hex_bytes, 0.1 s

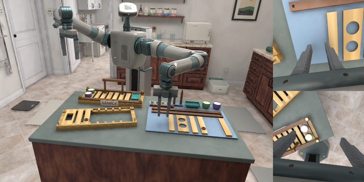R -421 318 1269, 0 100 0, -78 0 63, 128. L 163 566 968, 0 100 0, 100 0 -9, 37. Base. Camera 636, 1 40 91, 100 -2 0

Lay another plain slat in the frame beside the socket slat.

800800800800800800000808866851800800800B66800800800
